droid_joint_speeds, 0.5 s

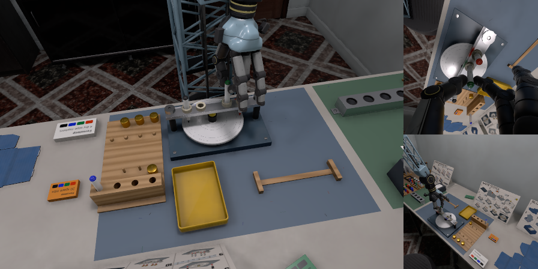R joints -3 25 -19 138 -12 10 -16, 501 -159 165, 11 -20 -97, 97 24 6, 10, tips 0 -19 176, 30 98 176, 0 15 178, -30 98 176. Torso joints 603. Base. Camera 1010 -391 620, -62 18 -77, 34 94 -6

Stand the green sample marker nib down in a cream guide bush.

[0.01, 0.13, 0.01, 0.00, 0.01, -0.13, 0.02, 1.00, 0.000, 0.000, 0.000, 0.000, 0.000, 0.000, 0.000, 0.000, 0.000, 0.000, 0.000, 0.000, 0.000, 0.000, 0.000, 0.000]
